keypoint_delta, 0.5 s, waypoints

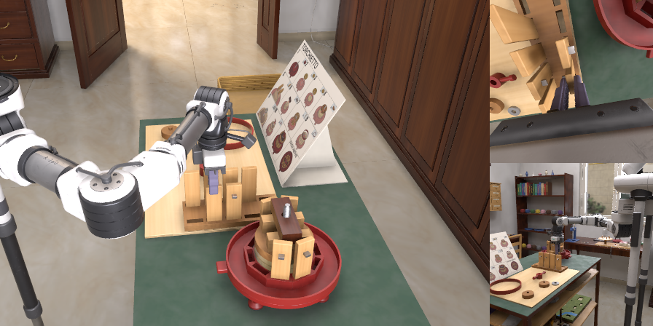R -62 733 981, 0 100 -1, 17 -1 -99, 11. Base. Camera 858, 1 56 83, 100 -2 0

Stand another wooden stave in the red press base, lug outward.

R500460500502500489498500511
